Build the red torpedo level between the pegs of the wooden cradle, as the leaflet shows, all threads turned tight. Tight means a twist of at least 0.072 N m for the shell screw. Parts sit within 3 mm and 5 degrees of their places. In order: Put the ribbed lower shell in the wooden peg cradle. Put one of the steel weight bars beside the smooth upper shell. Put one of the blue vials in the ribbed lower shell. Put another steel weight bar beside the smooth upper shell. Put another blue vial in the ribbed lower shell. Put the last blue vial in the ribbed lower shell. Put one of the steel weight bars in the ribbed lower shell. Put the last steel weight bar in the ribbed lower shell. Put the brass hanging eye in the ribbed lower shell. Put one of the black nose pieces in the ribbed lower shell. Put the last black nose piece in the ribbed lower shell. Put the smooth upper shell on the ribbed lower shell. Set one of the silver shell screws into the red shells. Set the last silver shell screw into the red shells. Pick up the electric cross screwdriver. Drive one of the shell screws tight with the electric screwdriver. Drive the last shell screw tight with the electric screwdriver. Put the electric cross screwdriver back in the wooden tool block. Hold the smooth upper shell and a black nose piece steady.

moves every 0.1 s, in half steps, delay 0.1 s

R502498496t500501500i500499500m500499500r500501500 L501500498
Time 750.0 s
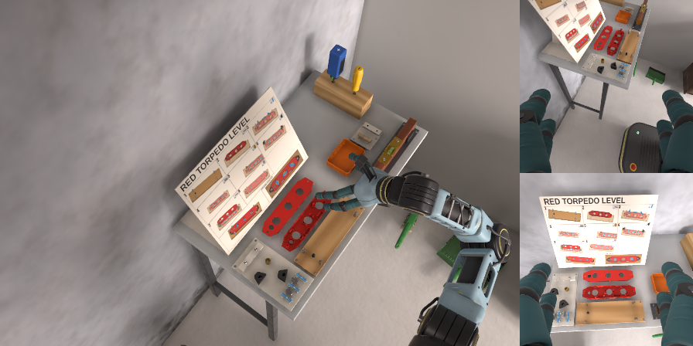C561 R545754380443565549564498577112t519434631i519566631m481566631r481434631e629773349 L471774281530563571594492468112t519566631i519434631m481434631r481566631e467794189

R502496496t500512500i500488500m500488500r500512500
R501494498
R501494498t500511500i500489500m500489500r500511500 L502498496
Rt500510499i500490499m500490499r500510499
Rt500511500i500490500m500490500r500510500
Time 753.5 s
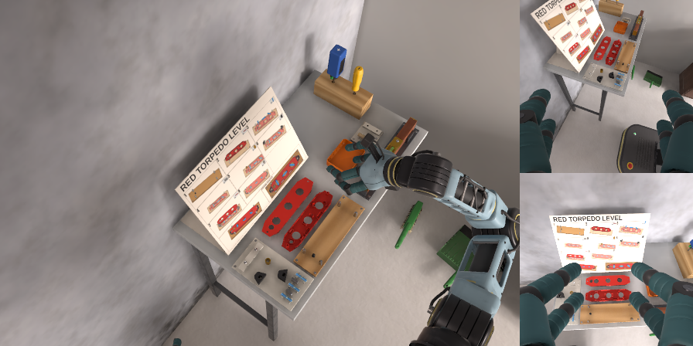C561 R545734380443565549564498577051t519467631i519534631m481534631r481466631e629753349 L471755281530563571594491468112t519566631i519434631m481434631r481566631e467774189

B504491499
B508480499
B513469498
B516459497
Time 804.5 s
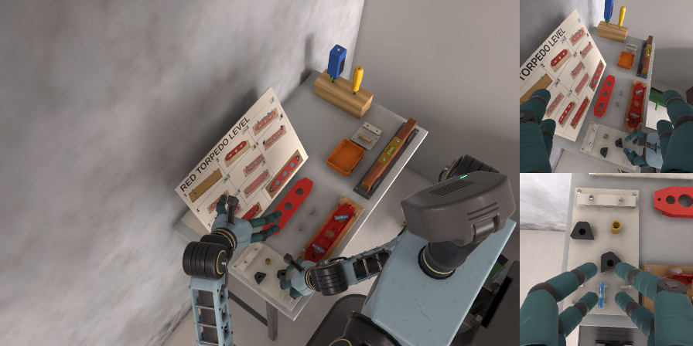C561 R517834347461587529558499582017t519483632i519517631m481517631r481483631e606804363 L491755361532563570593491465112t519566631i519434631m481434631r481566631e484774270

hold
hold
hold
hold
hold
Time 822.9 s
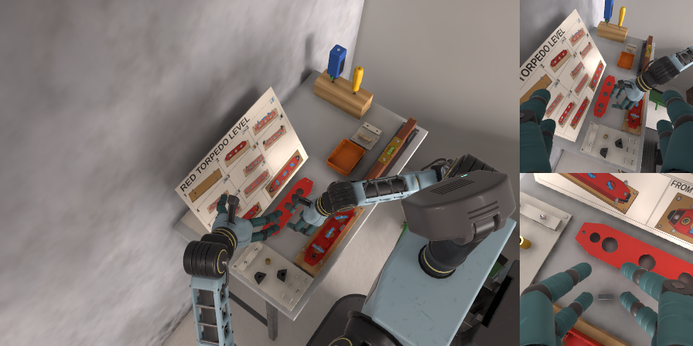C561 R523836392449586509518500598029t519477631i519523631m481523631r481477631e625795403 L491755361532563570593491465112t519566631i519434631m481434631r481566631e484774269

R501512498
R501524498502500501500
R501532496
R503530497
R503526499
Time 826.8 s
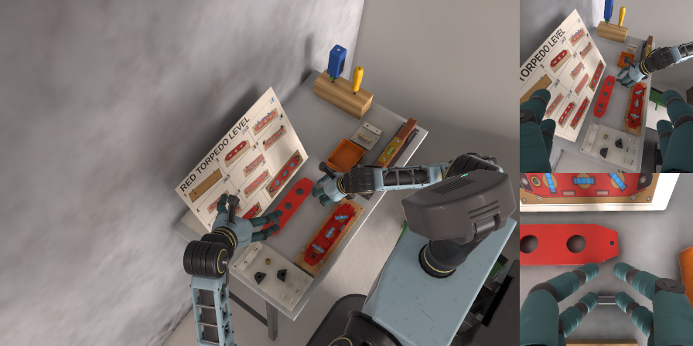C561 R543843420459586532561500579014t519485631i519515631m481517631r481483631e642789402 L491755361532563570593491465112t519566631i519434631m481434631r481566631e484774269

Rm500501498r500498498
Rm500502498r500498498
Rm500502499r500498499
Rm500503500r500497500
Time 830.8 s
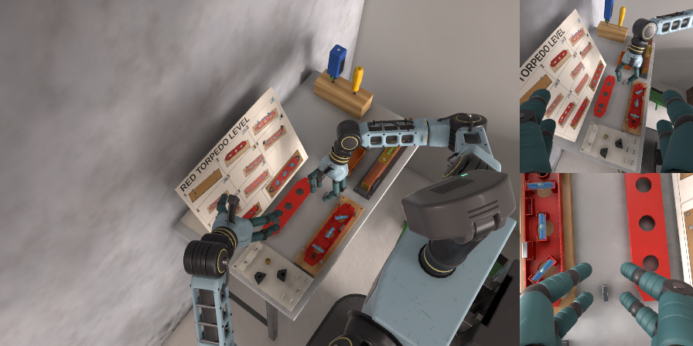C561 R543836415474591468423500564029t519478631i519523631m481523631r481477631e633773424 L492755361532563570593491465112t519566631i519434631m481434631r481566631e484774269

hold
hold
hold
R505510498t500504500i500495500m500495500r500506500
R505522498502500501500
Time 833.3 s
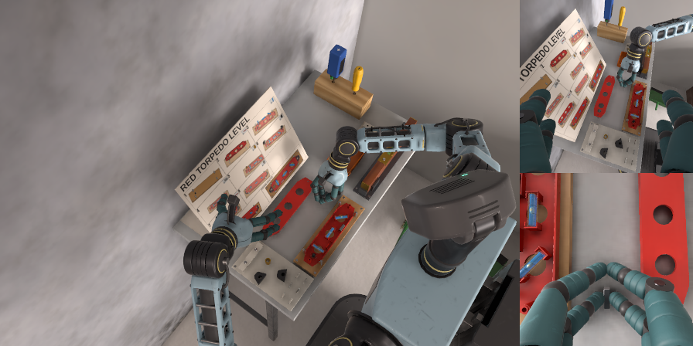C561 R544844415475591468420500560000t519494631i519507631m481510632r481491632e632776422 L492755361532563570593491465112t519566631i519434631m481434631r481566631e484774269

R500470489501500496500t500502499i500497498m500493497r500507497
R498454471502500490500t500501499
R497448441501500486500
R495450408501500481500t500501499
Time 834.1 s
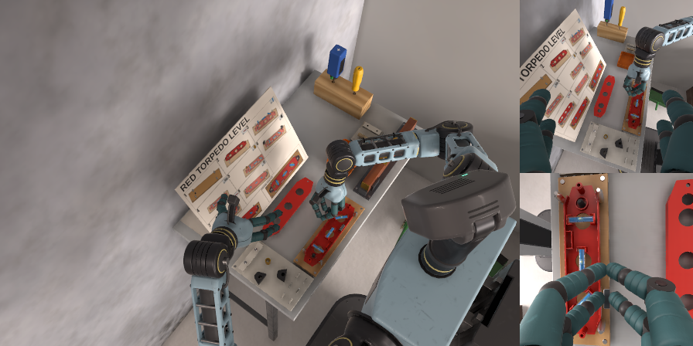C561 R543833393489594469421511561000t519494630i519507630m481510632r481491632e626778422 L492755361532563570593491465112t519566631i519434631m481434631r481566631e484774269

R495514380500502478500
R498526407499502480500t500502499
R497526441499502485500
hold
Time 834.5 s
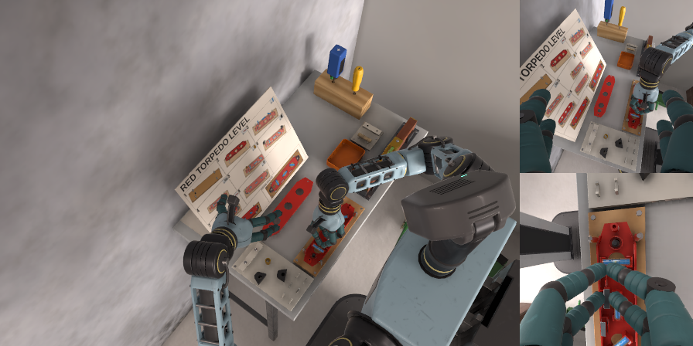C561 R543836375500595469424520562000t519494630i519507630m481510632r481491632e616787416 L491755361532563570593491465112t519566631i519434631m481434631r481566631e484774269

R501506487501500496500
hold
R503500499
hold
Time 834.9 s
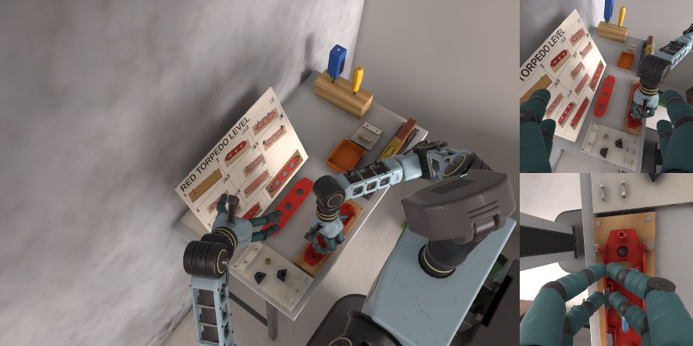C561 R543837372503595470425522562000t519494630i519507630m481510632r481491632e613789414 L491755361532563570593491465112t519566631i519434631m481434631r481566631e484774269

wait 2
R504508501498498499500
R506514502499496502500
R506514502501496503500
R504508500506496507500
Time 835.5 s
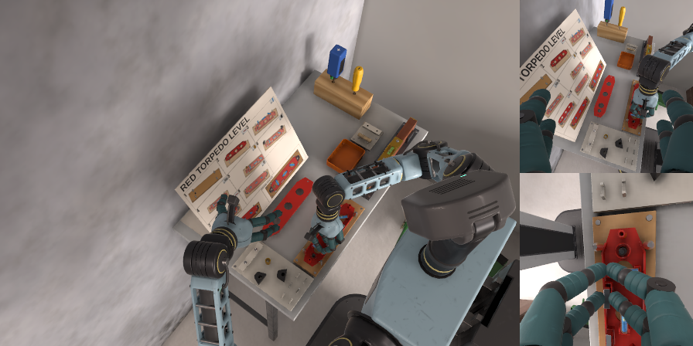C561 R543838372503595470424522561000t519494630i519507630m481510632r481491632e614789414 L491755361532563570593491465112t519566631i519434631m481434631r481566631e484774269

R503504497508496512500
R504502495512496518500
R507500494514496520500
R507500494515496521500
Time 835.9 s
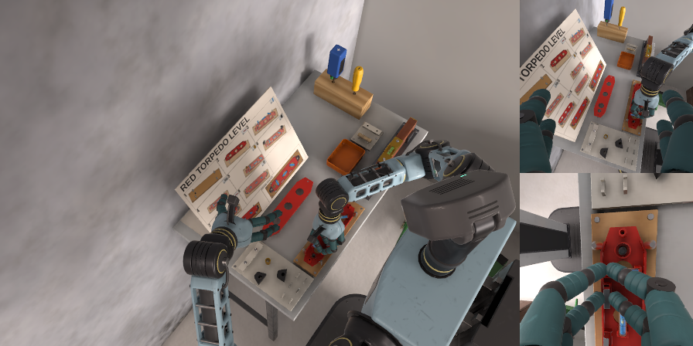C561 R543840372498596473422515560000t519494630i519507630m481510632r481491632e616788414 L491755361532563570593491465112t519566631i519434631m481434631r481566631e484774269

R506500496512496518500
R504500495507498516500
R503500497497498514500
R504500500489500513500
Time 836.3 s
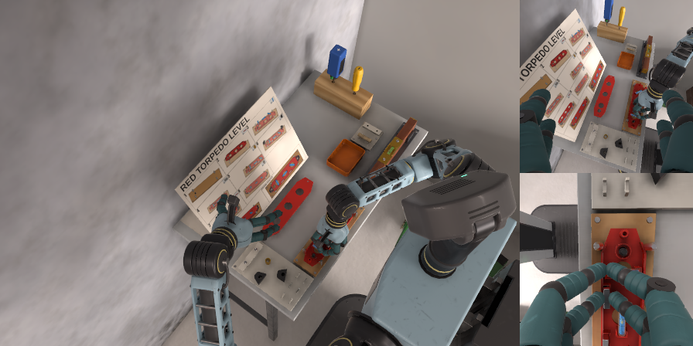C561 R544840372488597480419502559000t519494630i519507630m481510632r481491632e620788414 L492755361532563570593491465112t519566631i519434631m481434631r481566631e484774269

R505498504483500515500
R507500505481500516500
R507502505483500515500
R505504504487500510500
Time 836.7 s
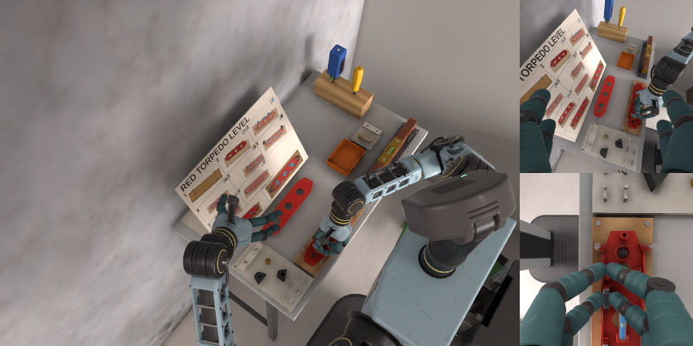C561 R544840372480594473419500559000t519494630i519507630m481510632r481491632e626785415 L491755361532563570593491465112t519566631i519434631m481434631r481566631e484774269

hold
hold
hold
hold
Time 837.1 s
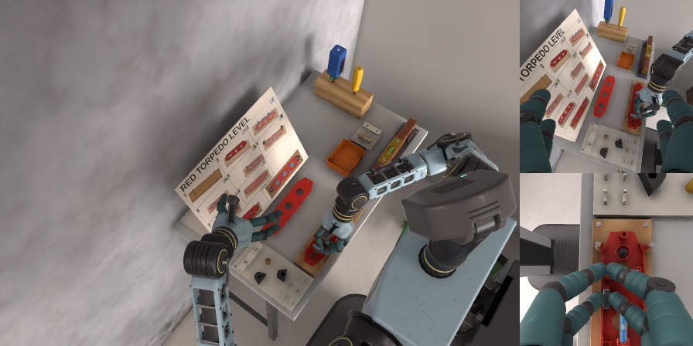C561 R544840372476592468419500559000t519494630i519507630m481510631r481491632e629784416 L492755361532563570593491465112t519566631i519434631m481434631r481566631e484774269

R503498499t500501500i500498499m500495498r500505498
Rt500495501i500504500m500501499r500499499
R503494499t500489501i500511501m500508500r500492499
R501488498t500487500i500513500m500510499r500490499
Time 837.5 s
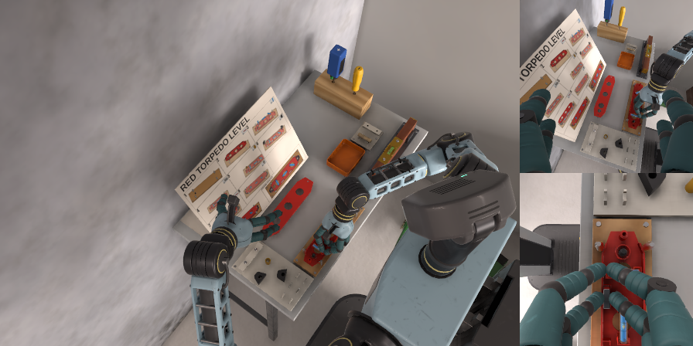C561 R544840372476592468419500559001t519491631i519508630m481511631r481490632e629784416 L491755361532563570593491465112t519566631i519434631m481434631r481566631e484774269

R493476497497504501500m500509500r500490500
R479466494497506503500t500495500i500505500m500505500r500494500
R449462487494512504500r500498500
R422464480493516506500e438528489
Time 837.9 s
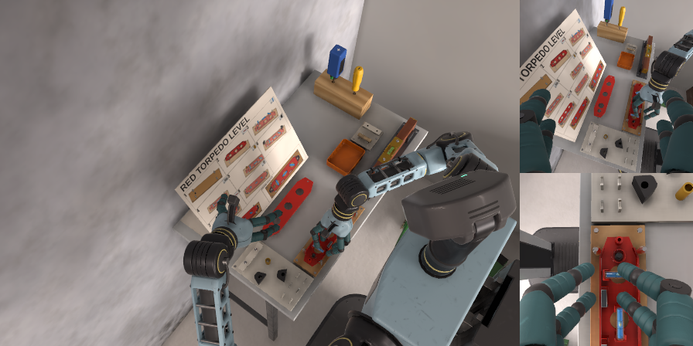C561 R542836372475591467421500561023t519480631i519519631m481520631r481480631e628783417 L492755361532563570593491465112t519566631i519434631m481434631r481566631e484774269

R398472475491518507500
R384478472493518508500
R379486470493518508500
R377492469493516508500
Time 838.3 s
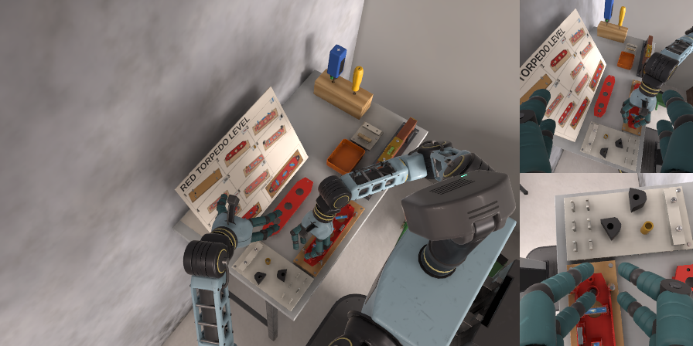C561 R525832368469589466427501568024t519480631i519520631m481520631r481480631e617789413 L491755361532563570593491465112t519566631i519434631m481434631r481566631e484774270

R381500469493518508500
R387506471495518509500
R408512477495518509500
R433516485495516509500
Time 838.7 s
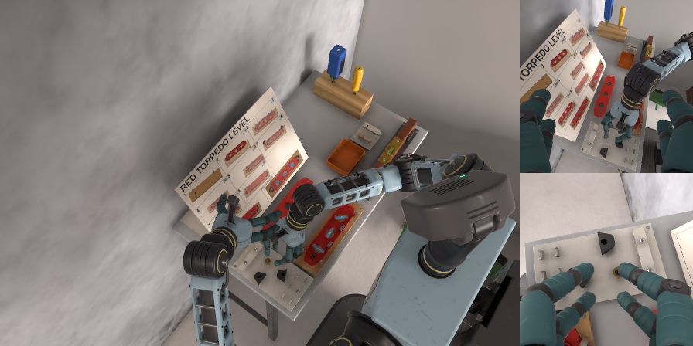C561 R505832363462586466434501575024t519480631i519520631m481520631r481480631e600793406 L491755361532563570593491465112t519566631i519434631m481434631r481566631e484774269

R462514492497512507500
hold
hold
hold
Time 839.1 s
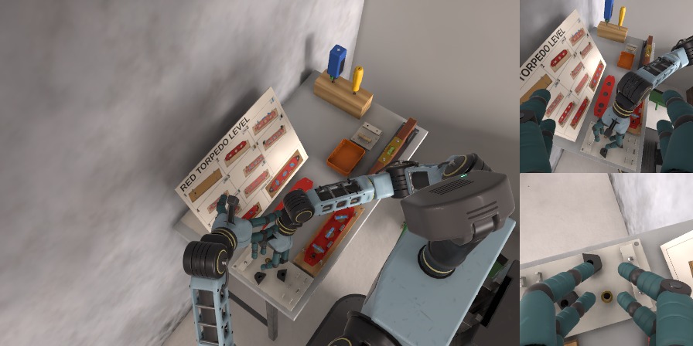C561 R498834361458584466439501579024t519480631i519520631m481520631r481480631e595794402 L491755361532563570593491465112t519566631i519434631m481434631r481566631e484774269

hold
hold
R503512499
R503526499499500502500
R503532499
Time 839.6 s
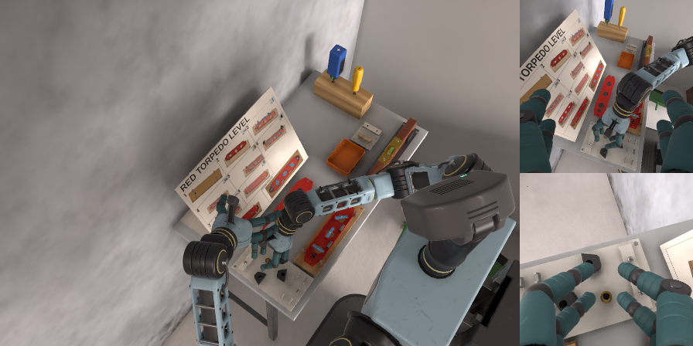C561 R498835361457584467439500579024t519480631i519520631m481520631r481480631e595795401 L491755361532563570593491465112t519566631i519434631m481434631r481566631e484774269

R503530499
R503524499
R503520499
hold
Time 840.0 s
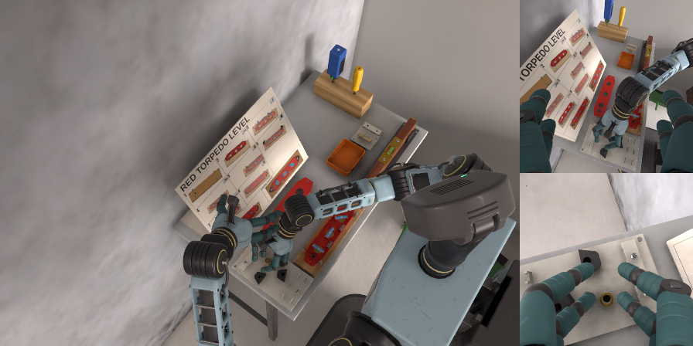C561 R498840361457584466439500579024t519480631i519520631m481520631r481480631e596795400 L491755361532563570593491465112t519566631i519434631m481434631r481566631e484774269

hold
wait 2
Rt500505500i500495500m500495500r500505500
hold
Rt500505500i500495500m500495500r500505500
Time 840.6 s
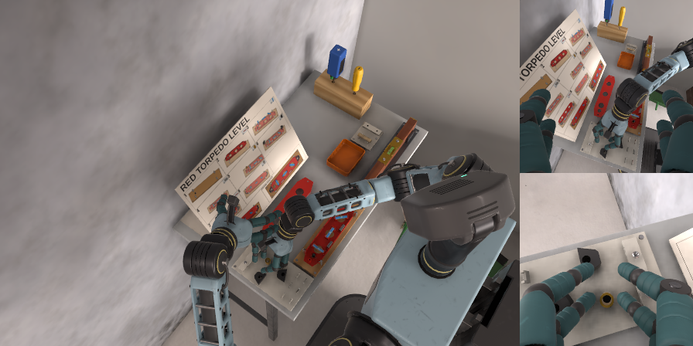C561 R498841361457584466439500579022t519480631i519519631m481519631r481481631e596796400 L491755361532563570593491465112t519566631i519434631m481434631r481566631e484774269

Rt500502499i500497499m500497499r500503499
Rt500505498i500492497m500492497r500508497
R500498500t500508497i500488495m500487495r500513495
R502490501m500487495r500513495
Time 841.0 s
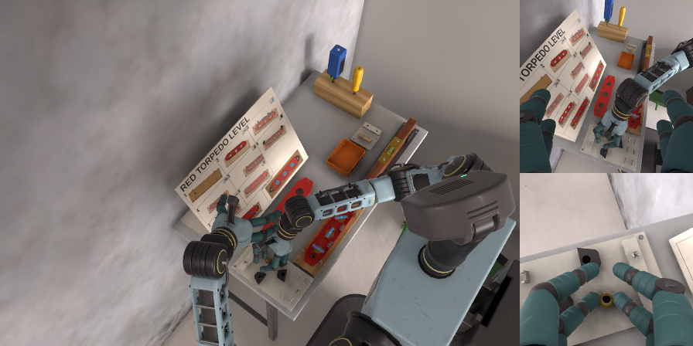C561 R498841361457584466439500579011t519486630i519513630m481515631r481485631e596796400 L491755361532563570593491465112t519566631i519434631m481434631r481566631e484774269

R502482501
R513468501500496500500
R527460502500490500500t500495503i500508504m500500501r500500501
R554456504500486500500
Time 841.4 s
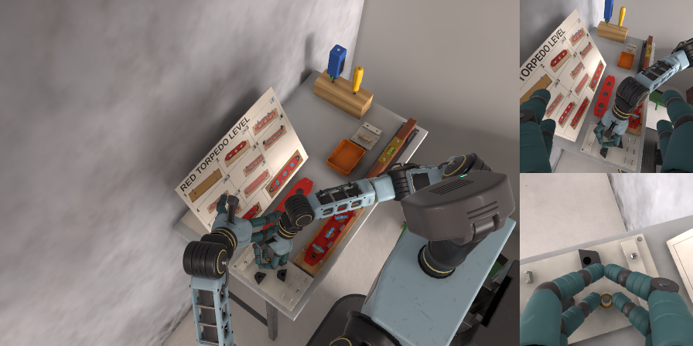C561 R498839361457584466439500579000t519492628i519505627m481514630r481487630e596795400 L491755361532563570593491465112t519566631i519434631m481434631r481566631e484774269

R581460508500482500500
R603470510500480500500
R616484511500478500500m500498500r500502500e589476547
R618498512500478500500
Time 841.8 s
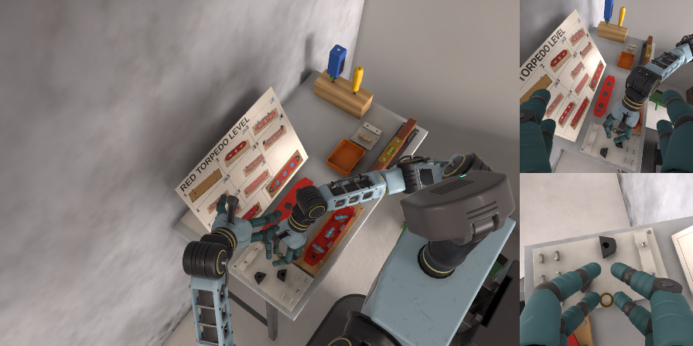C561 R509832362460584463432500573009t519487631i519513631m481515632r481485632e605794406 L491755361533563570593491465112t519566631i519434631m481434631r481566631e484774269

R612510509499478497500m500497499
R590522507499480497500r500503499
R562528505499484497500
R533522502m500497499
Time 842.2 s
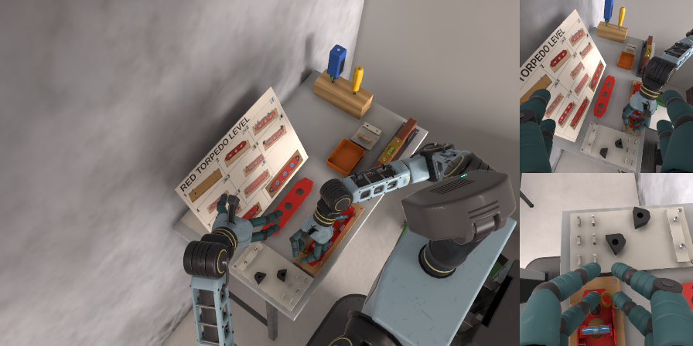C561 R528833364464584458424500564010t519487631i519513631m481515632r481485632e619789413 L492755361532563570593491465112t519566631i519434631m481434631r481566631e484774269

R515512499500494500500
Rr500503499
Rm500496498r500504498
hold
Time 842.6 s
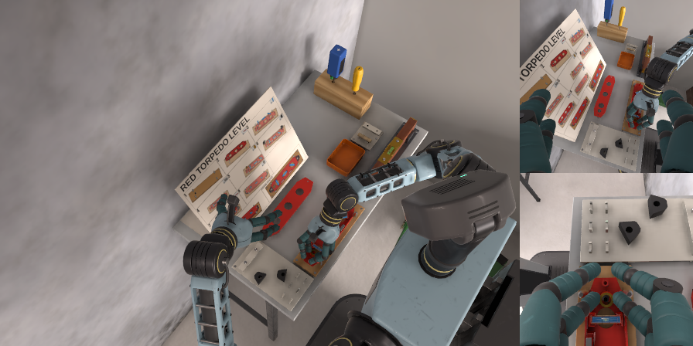C561 R532836365467584457421500561010t519487631i519513631m481514632r481485632e623788413 L491755361532563570593491465112t519566631i519434631m481434631r481566631e484774269

hold
R504504500
R504510500502500501500
R505514498504498501500m500496499
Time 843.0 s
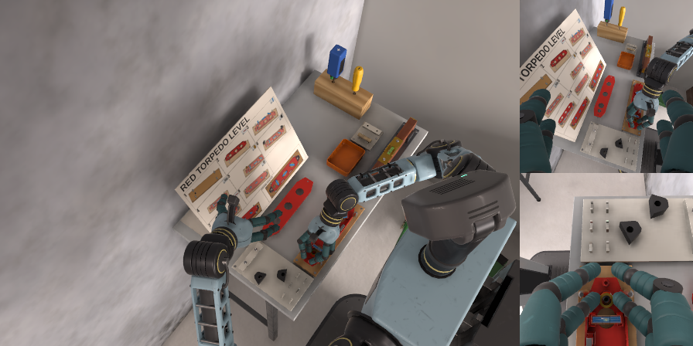C561 R532836365467584456420500561010t519487631i519513631m481514631r481486631e623788413 L491755361532563570593491465112t519566631i519434631m481434631r481566631e484774269

R503514497506498502500r500504499
R500512496509500493500m500495499
R495508496510500485500
R493504502499500480500r500505498
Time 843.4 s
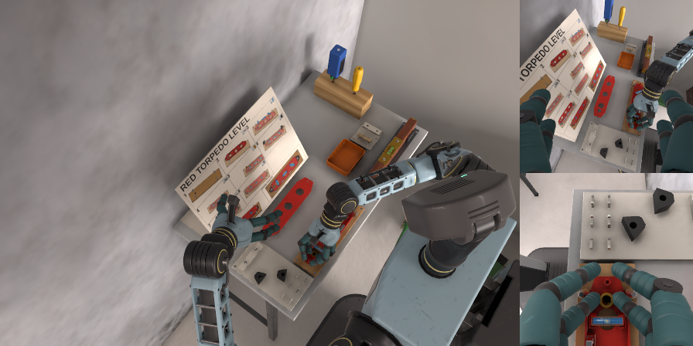C561 R532839364468586459420499560010t519487631i519513631m481514631r481486631e623789413 L492755361532563570593491465112t519566631i519434631m481434631r481566631e484774269

R495502507482500485500
R503500510474500501500m500495498
R509498510474502518500
R513498505490502531500m500495498
